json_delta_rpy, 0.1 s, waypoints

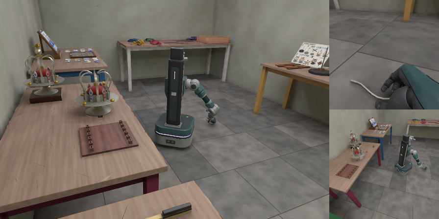R 508 -356 34, 44 38 -81, 65 -76 0, 10, tips 15 29 125, 15 64 125, 7 43 75, -10 40 66, -22 39 60. Base. Camera -2105 -413 1308, 89 23 -40, 26 -97 3

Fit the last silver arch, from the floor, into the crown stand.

{"arm": {"position": {"x": 1.0, "y": 0.2, "z": -2.8}, "thumb": {"thumb_x": -0.1, "thumb_y": 0.1, "thumb_z": 0.0}, "index": {"index_x": -0.6, "index_y": 0.1, "index_z": 0.1}, "middle": {"middle_x": -0.2, "middle_y": -0.2, "middle_z": -0.7}, "ring": {"ring_x": 0.0, "ring_y": 0.0, "ring_z": 0.1}, "little": {"little_x": 0.2, "little_y": 0.0, "little_z": 0.1}}, "base": {"forward": -0.1, "left": 0.0, "turn_left": 0.0}}
